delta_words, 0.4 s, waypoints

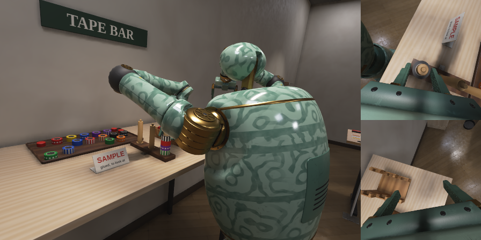R 259 105 1137, 9 87 49, 98 0 -18, 110. L -35 246 768, -25 86 -44, -86 0 51, 50. Base. Camera 345, 2 22 97, 100 -8 0

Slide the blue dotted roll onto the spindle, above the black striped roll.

R right 0 L left 9 up 63 away 12 cw 2 B500500500
